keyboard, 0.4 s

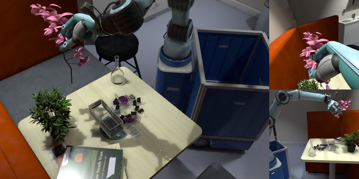R -229 497 672, -71 67 -22, -31 -2 95, 16, tips 19 39 147, 27 69 147, 7 76 149, -12 51 67, -26 50 60. Camera 1625, 1 73 69, 100 -2 0

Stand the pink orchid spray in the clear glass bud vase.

> d46 f3 w77 q6 l2 x15 thumb -2 0 1 middle 0 -1 0
